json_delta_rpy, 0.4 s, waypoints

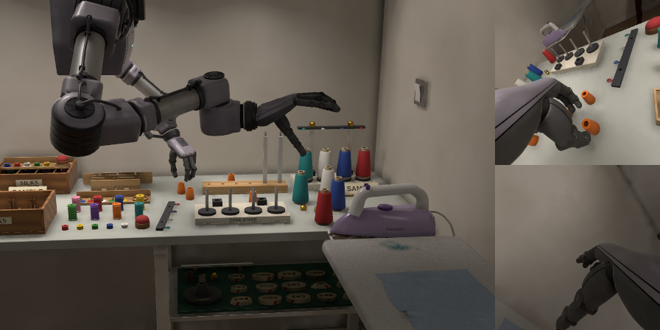R 506 -353 418, 80 -19 -57, 58 4 81, 96, tips 15 -12 123, 26 105 124, 5 106 125, -16 106 122, -40 102 103. L 206 521 67, 0 0 -100, -71 71 0, 46, tips 15 -16 124, 23 -78 125, 5 -78 125, -11 -40 66, -27 -38 59. Base. Camera 213 -1674 704, 10 96 -26, 99 -10 1

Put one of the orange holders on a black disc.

{"right": {"position": {"x": 0.1, "y": -0.3, "z": 0.2}, "rotation": {"roll": 0.1, "pitch": 0.0, "yaw": 0.0}, "thumb": {"thumb_x": 0.0, "thumb_y": 0.1, "thumb_z": 0.0}, "index": {"index_x": 0.0, "index_y": -0.1, "index_z": 0.0}, "ring": {"ring_x": 0.0, "ring_y": -0.1, "ring_z": 0.0}}, "left": {"position": {"x": -1.9, "y": 1.2, "z": -6.0}, "rotation": {"roll": 0.0, "pitch": 0.2, "yaw": -0.1}, "thumb": {"thumb_x": 0.1, "thumb_y": 0.1, "thumb_z": 0.0}, "index": {"index_x": -0.1, "index_y": -0.2, "index_z": 0.2}, "middle": {"middle_x": 0.0, "middle_y": 0.0, "middle_z": -0.2}, "ring": {"ring_x": 0.0, "ring_y": 0.0, "ring_z": 0.4}, "little": {"little_x": 0.0, "little_y": 0.8, "little_z": 0.1}}}
